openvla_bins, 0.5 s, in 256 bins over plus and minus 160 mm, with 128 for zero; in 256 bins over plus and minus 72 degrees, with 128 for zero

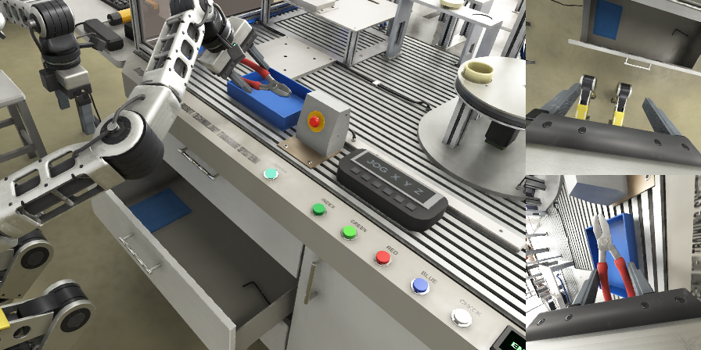R -17 -210 964, 52 42 74, -58 81 -4, 50. L -395 -126 964, -6 76 65, 67 51 -54, 110. Camera 1032, 6 -76 -65

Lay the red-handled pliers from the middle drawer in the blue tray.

156 110 155 130 129 126 94 128 128 128 128 128 128 255
